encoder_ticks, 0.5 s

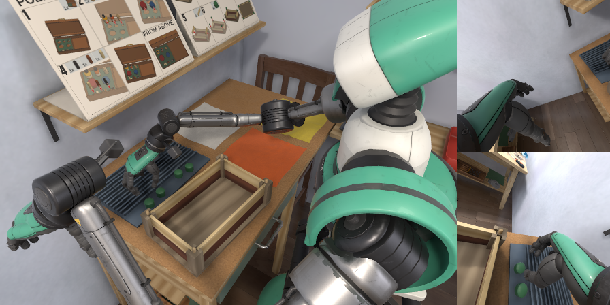R joints 56 16 -49 75 49 -66 -6, 595 -1 899, -1 0 -100, 70 71 0, 37, tips 15 21 124, 24 73 125, 6 73 125, -10 40 66, -21 39 60. L joints 48 41 -6 108 43 -106 17, 522 322 1111, 0 0 -100, -100 0 0, 96, tips 15 12 123, 21 -106 124, 4 -106 125, -13 -107 122, -28 -104 102. Torso joints 285. Base. Camera 146 525 1585, 25 -72 -65, -94 -33 0
2688,2225,1495,2899,2609,1296,1985,37,15,21,124,24,73,125,6,73,125,-10,40,66,-21,39,60,2591,2512,1983,3281,2537,845,2237,96,15,12,123,21,-106,124,4,-106,125,-13,-107,122,-28,-104,102,285,0,0,2048

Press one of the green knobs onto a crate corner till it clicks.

2672,2225,1494,2863,2630,1331,1924,38,15,20,124,24,73,125,6,74,125,-10,40,67,-21,39,60,2591,2512,1983,3280,2537,845,2237,96,15,12,123,21,-106,124,4,-106,125,-13,-107,122,-28,-104,102,285,0,0,2048
